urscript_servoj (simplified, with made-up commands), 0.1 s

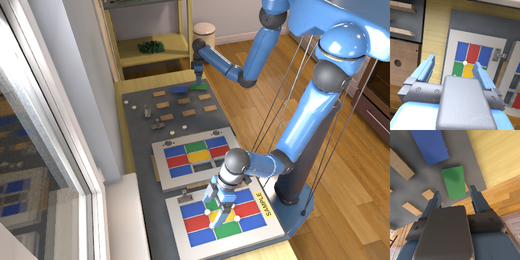R joints 52 6 106 0 -112 -33, 315 -519 76, 0 0 -100, -33 -94 0, 70. L joints 22 18 118 1 -113 -22, 527 398 237, 37 14 -92, 3 -99 -14, 94. Torso joints 730. Base. Camera 701 870 1152, -17 -67 -72, -96 26 -1
right: servoj([0.9130, 0.1052, 1.8427, 0.0021, -1.9492, -0.5726])
right: rq_move(64)
left: servoj([0.3913, 0.3132, 2.0602, 0.0117, -1.9638, -0.3847])
left: rq_move(0)
set_torso([0.730])
set_base([0.000, 0.000, 0.0000])

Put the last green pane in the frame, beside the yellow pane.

right: servoj([0.9143, 0.1012, 1.8284, 0.0017, -1.9300, -0.5740])
